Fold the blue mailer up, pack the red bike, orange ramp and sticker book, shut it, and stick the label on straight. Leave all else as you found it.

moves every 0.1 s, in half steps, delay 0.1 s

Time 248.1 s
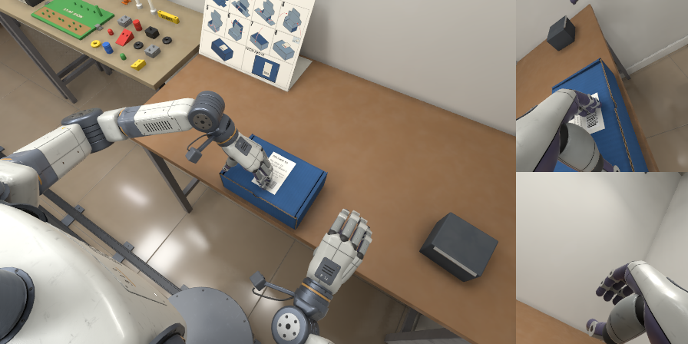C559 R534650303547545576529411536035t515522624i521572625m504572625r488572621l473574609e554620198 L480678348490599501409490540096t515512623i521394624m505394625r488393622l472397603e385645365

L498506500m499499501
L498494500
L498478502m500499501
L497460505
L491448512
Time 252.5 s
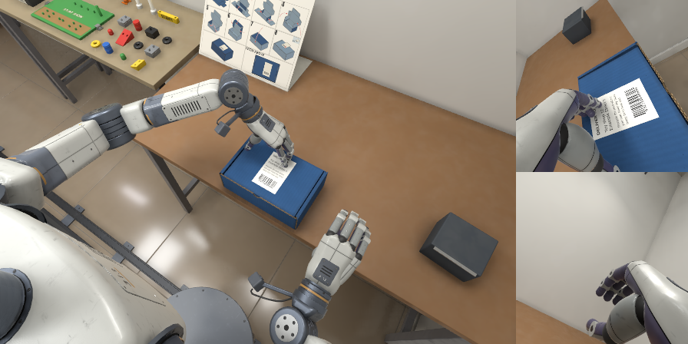C559 R533650303547545576529411536035t515522624i521572625m504572625r488572621l473574609e554620198 L496677364491600501409491540096t515512623i521394624m501401626r487393622l472397603e400641365

Lm501487499
Lm502487499
Lm502488498
L499514494m503490498e502496502
L495514485
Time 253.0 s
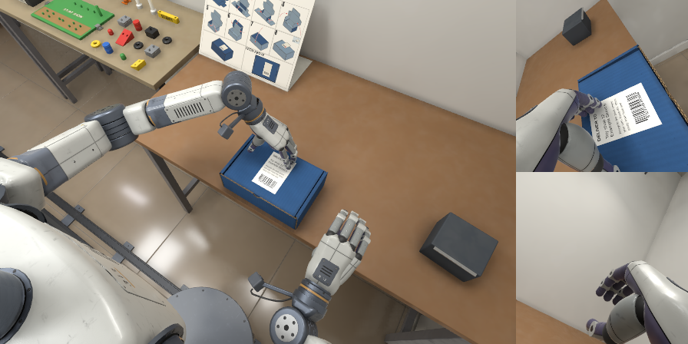C559 R533650303547545576528411536035t515522624i521572625m504572625r488572621l473574609e554620198 L497677363491600501409491540096t515512623i521394624m502393626r487393622l472397603e401641364

L489512475m503494499
L481510465m504498501
L474510459m504502502
L470508458m503506502
L471510456m503509502
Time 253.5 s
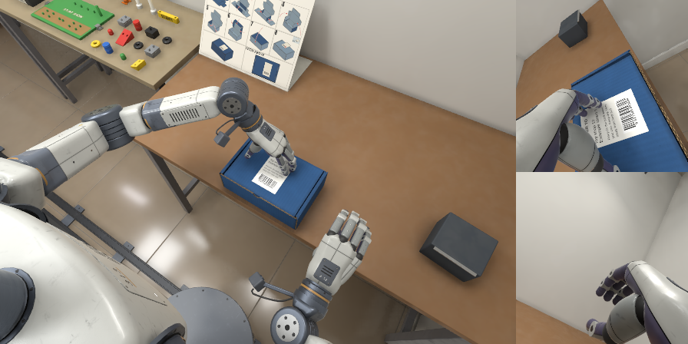C559 R533650303547545576529411536035t515522624i521572625m504572625r488572621l473574609e554620198 L494678357491600501409491540096t515512623i521394624m504383623r487393622l472397603e398643365

L470510458m502511502
L472510459m502511503
L473510463m502511503
L475510468m502512503
L479510475m502511502
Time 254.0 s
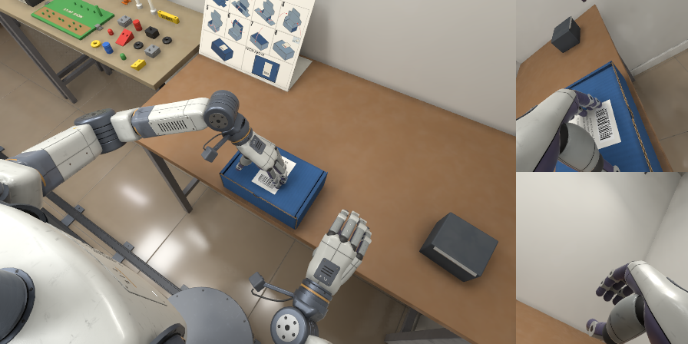C559 R533650303547545576529411536035t515522624i521572625m504572625r488572621l473574609e554620198 L488678348491600501409492540096t515512623i521394624m504389624r487393622l472397603e392645364

L484508482m502510502
L490504490
L491490496m501507502
L487472503
L477450511
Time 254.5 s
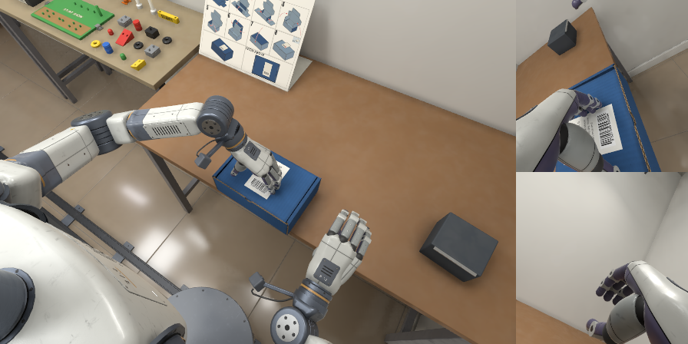C559 R533650303547545576529411536035t515522624i521572625m504572625r488572621l473574609e554620198 L485677344490600501409491540096t515512623i521394624m506397626r487393622l472397603e390646364

L463438520m499496499
L442438530m498494499
L423448542m499494499
L408456551m499497499
L404462554
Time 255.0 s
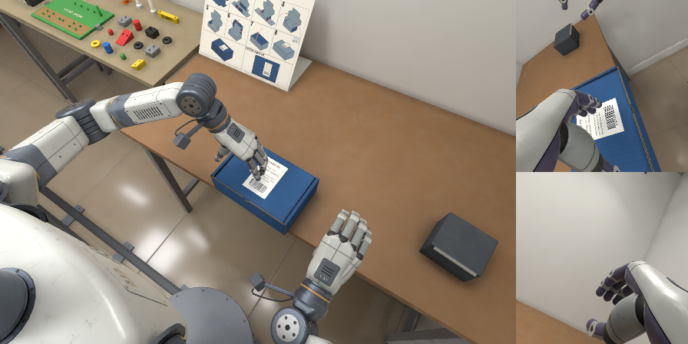C559 R533650303546545576529411536035t515522624i521572625m504572625r488572621l473574609e554620198 L474664350489599501409489540096t515512623i521394624m504395626r488393622l472397603e382639368

L402462554
L402462554
L404462552
L408466551e417460487
L422470544
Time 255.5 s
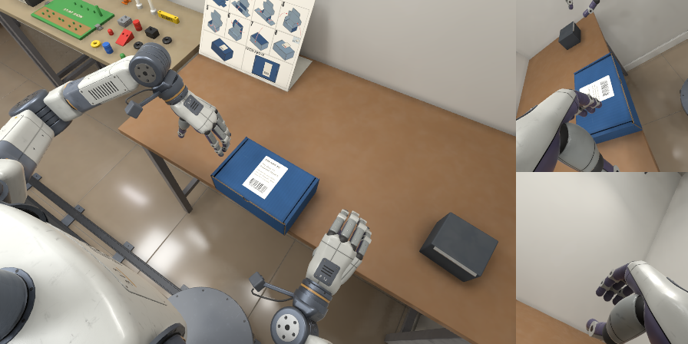C559 R533650303546545576529411536035t515522624i521572625m504572625r488572621l473574609e554620198 L451655363489599501409490540096t515512623i521394624m504394625r488393622l472397603e359632368

L441476534
L465486521
L483494511
hold
hold
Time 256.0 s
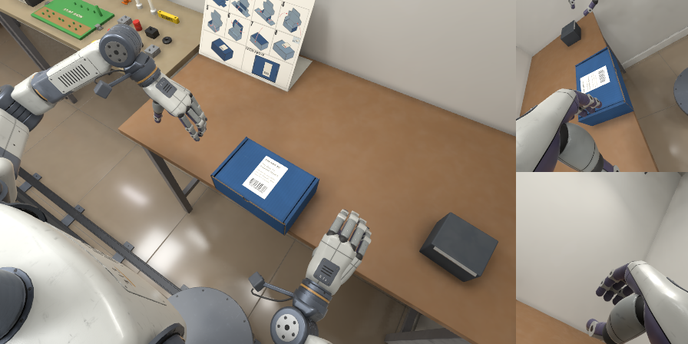C559 R533650303547545576529411536035t515522624i521572625m504572625r488572621l473574609e554620198 L438650370489599501409489540096t515512623i521394624m504394625r488393622l472397603e348626365

hold
L514510476500506498500
L530522451499514496500
L546534424499522496500
L553540412497528493500
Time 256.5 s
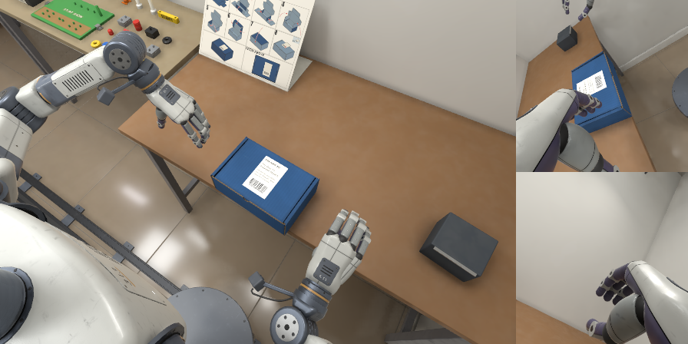C559 R533650303547545576529411536035t515522624i521572625m504572625r488572621l473574609e554620198 L441652364490600501411491545096t515512623i521394624m504394625r488393622l472397603e350628365

L557544402497530493500
L557546402497530493500
L557544402497530493500
L555544402497530493500
L555548410497528493500
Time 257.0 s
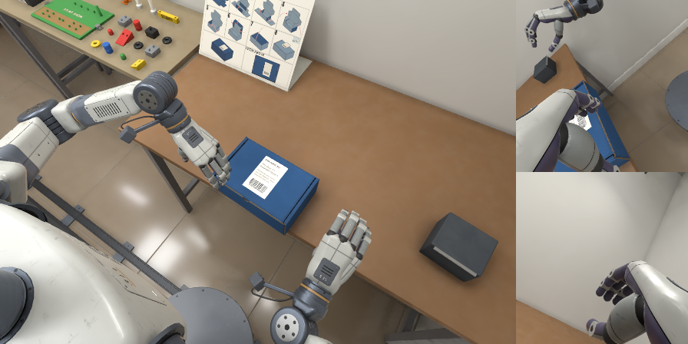C559 R533650303547545576529411536035t515522624i521572625m504572625r488572621l473574609e554620198 L455663341496600501425496566096t515512623i521394624m504394625r488393622l472397603e363638366

L553554420497524493500
L547560439497520495500
L541564454499516496500
L535566471498510498500
L531566480500508498500
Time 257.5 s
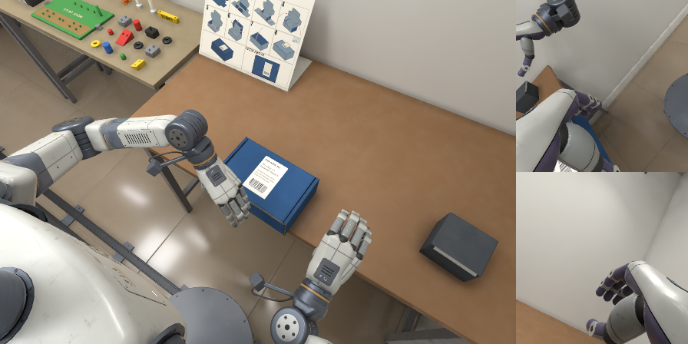C559 R533650303547545576529411536035t515522624i521572625m504572625r488572621l473574609e554620198 L467677325499600500438500578096t515512623i521394624m504394625r488393622l472397603e377649362

L529562488500506500500
L530558493500506500500
L530542505
L527526516500502498500
L525510526
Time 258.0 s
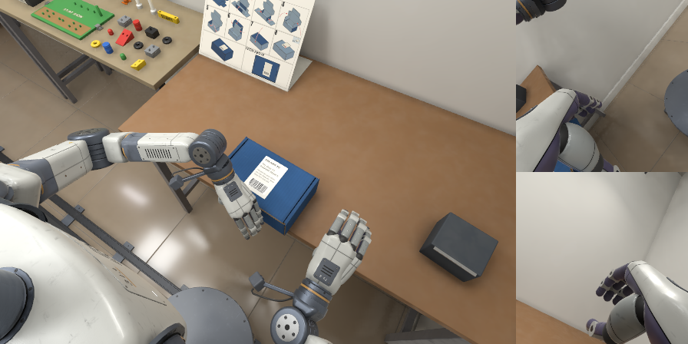C559 R533650303547545576529411536035t515522624i521572625m504572625r488572621l473574609e554620198 L474690324499600500441500581096t515512623i521394624m504394625r488393622l472397603e384655358

L522502530
L522500530
L520500529
L522500530l499498499
L522500530
